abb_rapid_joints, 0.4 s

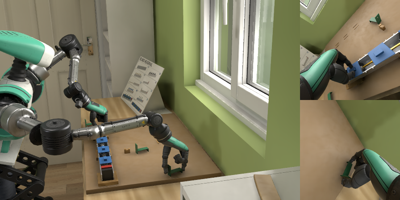R joints 99 56 -81 73 76 -61 -1, 685 -374 39, -8 -19 -98, 95 28 -13, 38, tips 16 9 125, 15 82 125, 6 44 74, -10 41 66, -21 39 60. L joints 143 22 -116 130 73 -77 109, 436 23 76, 0 12 -99, -100 -3 0, 2, tips 15 -34 123, 17 -57 125, 7 -45 62, -10 -43 56, -22 -42 51. Torso joints 119. Base. Camera 387 -1554 686, 17 94 -30, 98 -19 -4
T_ROB_R: MoveAbsJ [99.2,55.7,-81.0,72.9,76.2,-61.0,-0.8], vmax, fine, tool0;
T_ROB_R: g_MoveTo 38.3;
T_ROB_R: Set_thumb [15.6,9.5,124.9];
T_ROB_R: Set_index [15.2,81.9,125.4];
T_ROB_R: Set_middle [6.0,43.7,74.3];
T_ROB_R: Set_ring [-9.8,40.6,65.6];
T_ROB_R: Set_little [-21.4,39.3,59.6];
T_ROB_L: MoveAbsJ [142.5,21.9,-116.3,130.4,72.5,-77.2,108.6], vmax, fine, tool0;
T_ROB_L: g_MoveTo 2.1;
T_ROB_L: Set_thumb [15.0,-34.3,123.4];
T_ROB_L: Set_index [16.9,-57.3,125.1];
T_ROB_L: Set_middle [6.9,-45.5,62.4];
T_ROB_L: Set_ring [-10.3,-43.3,55.8];
T_ROB_L: Set_little [-22.0,-42.2,51.1];
Set_torso [118.5];
Set_base [0.0,0.0,0.0];

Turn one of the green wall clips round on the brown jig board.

T_ROB_R: g_MoveTo 32.0;
T_ROB_R: Set_thumb [15.6,13.1,124.9];
T_ROB_R: Set_index [15.2,75.6,125.4];
T_ROB_R: Set_middle [6.1,43.7,73.7];
T_ROB_R: Set_ring [-9.8,40.6,65.4];
T_ROB_R: Set_little [-21.0,39.3,59.5];
T_ROB_L: MoveAbsJ [142.7,22.1,-116.0,130.2,73.1,-77.3,107.9], vmax, fine, tool0;
T_ROB_L: g_MoveTo 8.9;
T_ROB_L: Set_thumb [15.4,-28.3,123.5];
T_ROB_L: Set_index [16.5,-63.0,125.0];
T_ROB_L: Set_middle [6.8,-45.0,62.8];
T_ROB_L: Set_ring [-10.6,-42.8,56.2];
T_ROB_L: Set_little [-21.4,-41.5,51.6];
Set_base [-0.1,0.0,0.0];
